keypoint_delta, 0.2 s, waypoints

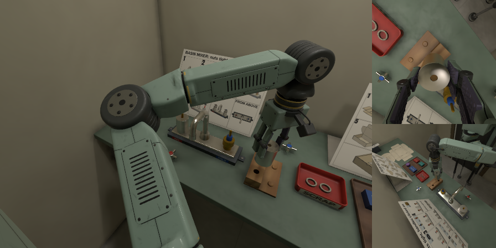R 238 372 345, 0 100 0, -97 0 -24, 49. Base. Head 31 40. Camera 523, 0 64 77, 100 0 0

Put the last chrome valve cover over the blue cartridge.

R470480539488500498512500506 B500500500
